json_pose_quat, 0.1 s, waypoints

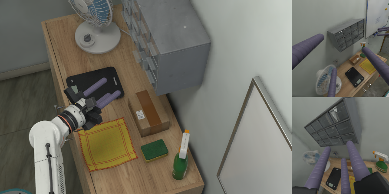R 583 -29 89, 87 48 -11, 49 -79 37, 51. L 455 450 251, 85 -49 -20, -50 -86 -5, 116. Camera 381 -836 1299, 21 52 -83, 95 -32 3
{"right": {"position": [0.583, -0.029, 0.089], "rotation": [0.044, -0.673, -0.319, -0.666], "gripper": 0.051}, "left": {"position": [0.455, 0.450, 0.251], "rotation": [0.149, 0.742, -0.216, 0.617], "gripper": 0.116}}

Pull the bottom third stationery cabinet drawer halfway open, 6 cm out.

{"right": {"position": [0.608, 0.015, 0.069], "rotation": [-0.027, -0.682, -0.277, -0.677], "gripper": 0.042}}
